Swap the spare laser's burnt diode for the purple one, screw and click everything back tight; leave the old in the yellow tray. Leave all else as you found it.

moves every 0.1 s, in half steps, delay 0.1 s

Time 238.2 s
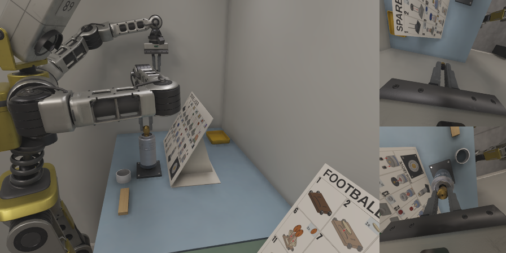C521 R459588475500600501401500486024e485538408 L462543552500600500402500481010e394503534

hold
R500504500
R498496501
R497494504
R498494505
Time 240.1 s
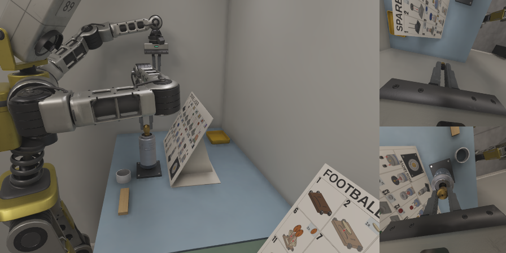C521 R460587476500600500401500486024e485538408 L462543552500600500402500481010e394503534

hold
R499508498
R499516498
R500514500
hold
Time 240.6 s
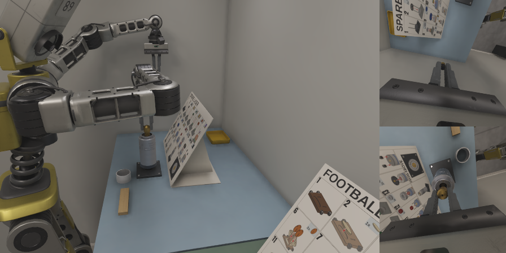C521 R460587476500600500401500486024e485538408 L461543552500600500402500481010e394503534

hold
R500504500
R502496499
R501494497
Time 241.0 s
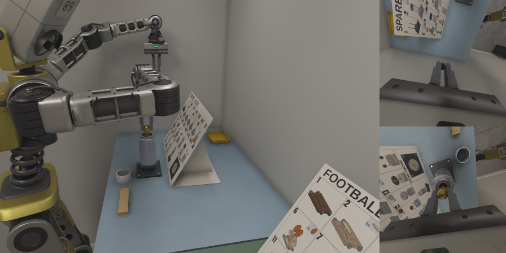C521 R460587476500600500401500486024e485538408 L462543552500600500402500481010e394503534

R502494495
hold
hold
hold
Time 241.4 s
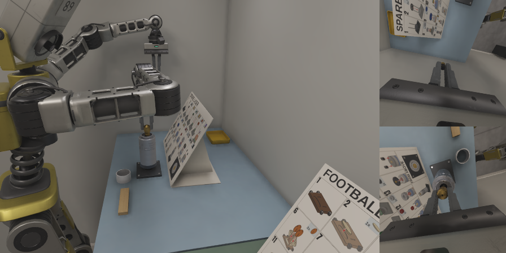C521 R460587475500600500401500486024e485538407 L462543552500600500402500481010e394503534

R500508500
R500516500
R499514498
hold
R500512500
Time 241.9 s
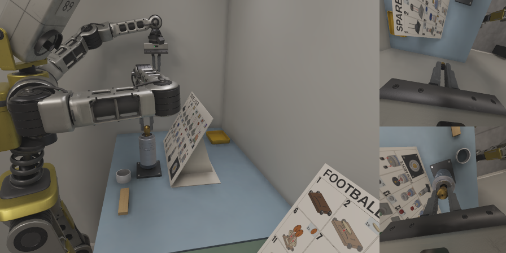C521 R460587475501600501401501486024e485539407 L461542552500600500402500481010e394503534

hold
hold
R500504500
R500496500
R498494501
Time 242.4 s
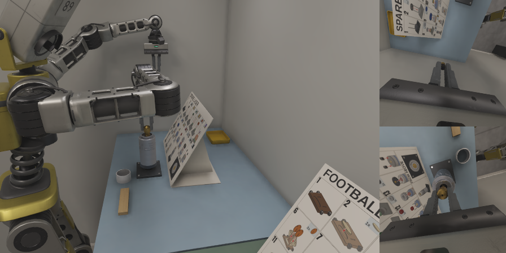C521 R460587475500600500401500486024e485538407 L462543552500600500402500481010e394503534

R496494502
hold
hold
hold
R500480500
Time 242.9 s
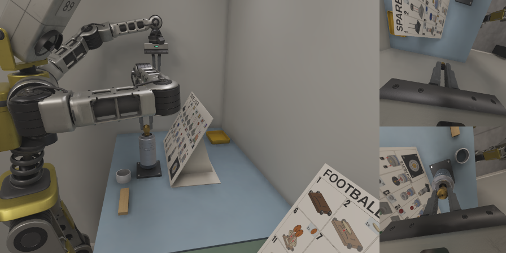C521 R460587475500600500401500486024e485538408 L462543552500600500402500481010e394503534

R501460497500502500500
R503456485497504499500
R507464467494506501500
R516486440492508502500
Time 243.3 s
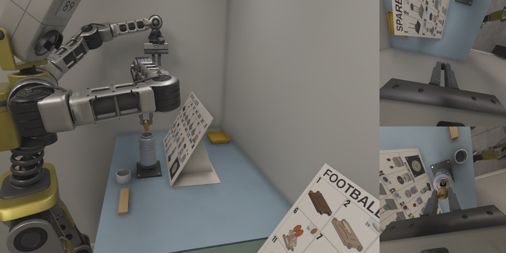C521 R460580474500600499401500487024e485535407 L462543552500600500402500481010e394503534

R524510417491510500500
R526532407491510500500
R523546411491510500500
R519558424489510501500
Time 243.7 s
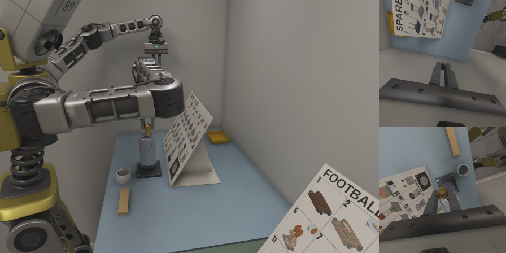C521 R464581458499600494400499494024e488536394 L462543552500600500402500481010e394503534

R516566440489510501500e503524449
R513578452491510500500
R511590460490512498500
R507602469490512498500
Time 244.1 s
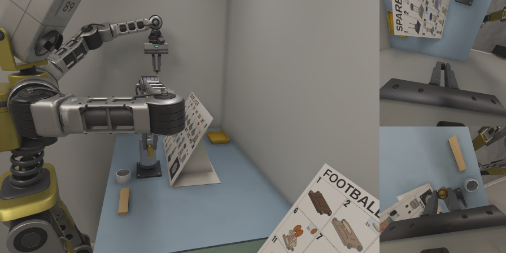C521 R468599443498599486400498503024e489545380 L462543552500600500402500481010e394504534

R505608479490512498500
R502596487492510497500
R500576496495506498500
R500550500497504499500
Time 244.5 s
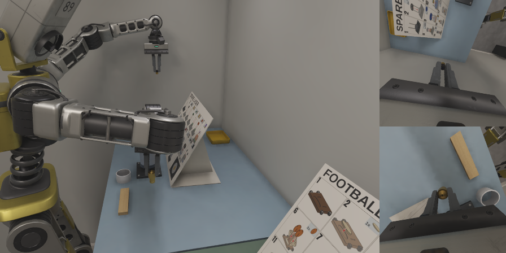C521 R469620438498598479401500511024e488555381 L462543552500600500402500481010e394504534

R500528500
R500510500
R500502500
hold
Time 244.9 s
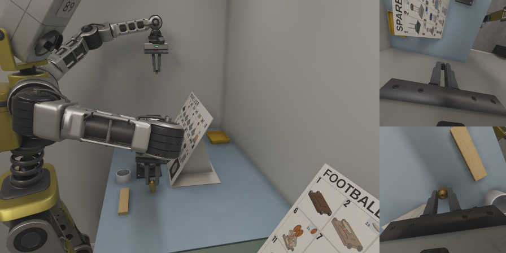C521 R469626438498598478401500513024e487557382 L462543552500600500402500481010e394504534

hold
R500502500500500500517
hold
hold
hold
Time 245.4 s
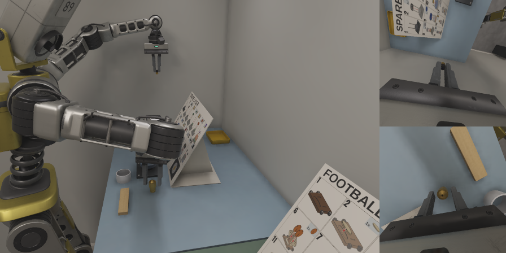C521 R469626438498598478401500513041e487557382 L462543552500600500402500481010e394504534

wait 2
R500498500513500500500
R500496500524500499500
R500496500528500497500
R501496502528500497500
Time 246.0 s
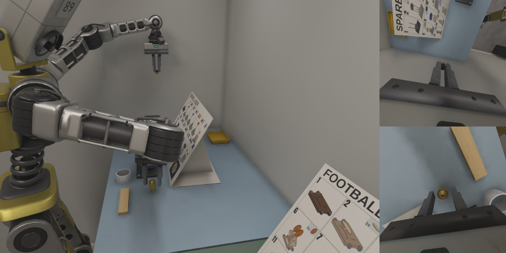C521 R469626438498599487401500513041e487557377 L462543552500600500402500481010e394504534

R500496500517500498500
hold
hold
hold
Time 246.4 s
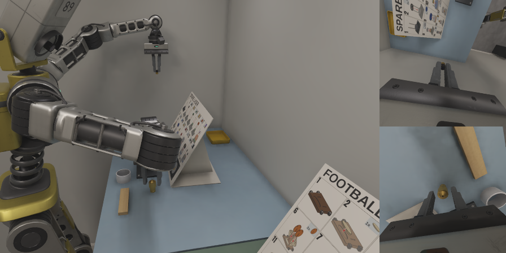C521 R469625438500600500401500513041e486556370 L462543552500600500402500481010e394504534

hold
R500500500500500500460
hold
hold
hold
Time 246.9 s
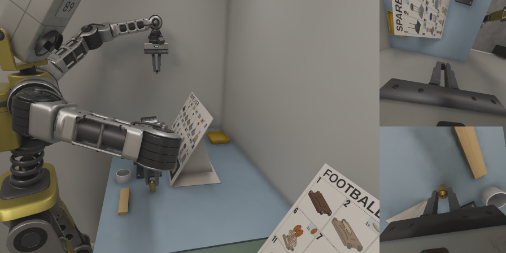C521 R469625438500600500401500513024e486556370 L462543552500600500402500481010e394504534

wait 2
R500478500500498500500
R499452503500496500500
R499420507500492500500
R497396511500488500500
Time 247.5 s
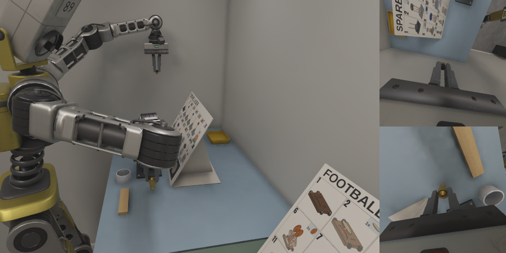C521 R469620439500600500401500511024e486554369 L462543552500600500402500481010e394504534

R493388522500484500500e509444518
R492396531500486500500e509446534
R488408542500488500500e506452549
R485422553500488500500
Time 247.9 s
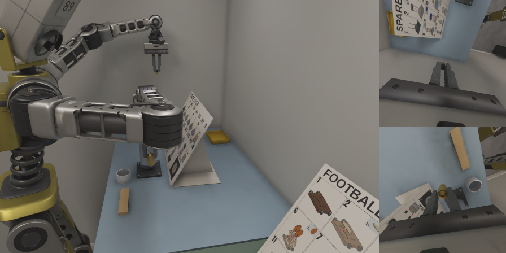C521 R468597443500600500400500501024e488543374 L462543552500600500402500481010e394503534

R483436566500488500500
R479446576500488500500
R476460587500488500500
R474472593500488500500
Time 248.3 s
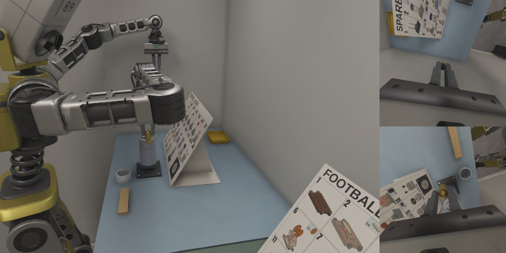C521 R463581459500600500400500491024e488535395 L462543552500600500402500481010e394504534

R480496578502488499500
R487518557502490499500
R493530531
R497530511503498501500
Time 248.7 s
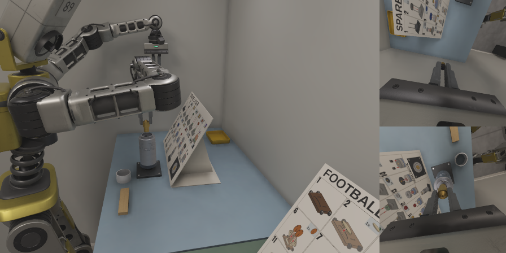C521 R460582474500600499401500483024e485535408 L462543552500600500402500481010e394504534

R499520503503498501500
R500506500500498500500
hold
hold
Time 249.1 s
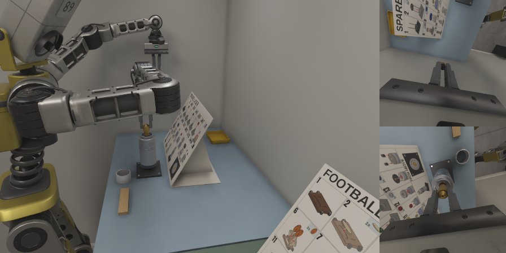C521 R459585475500600500402500482024e485537408 L462543552500600500402500481010e394504534

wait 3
R501502497
R503506496
hold
hold
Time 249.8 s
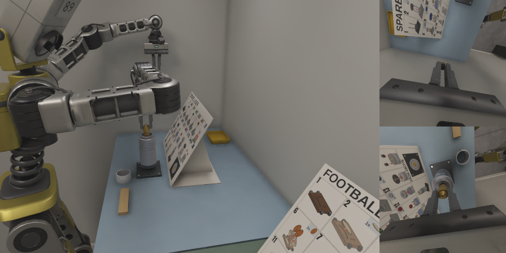C521 R460586475500600500402500482024e485537407 L462543552500600500402500481010e394504534

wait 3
R500500500
R500502500
R500506500
R500508500
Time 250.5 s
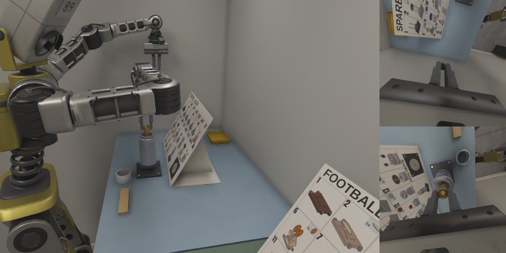C521 R460586475500600500402500482024e485537407 L462543552500600500402500481010e394504534

hold
hold
hold
R498508501
R498516501
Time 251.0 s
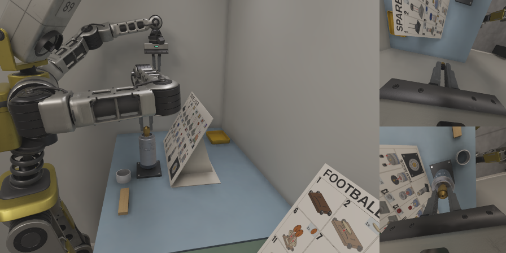C521 R460587475500600500402500482024e485538407 L462543552500600500402500481010e394504534

R499518498
R499514498
R500510500
hold
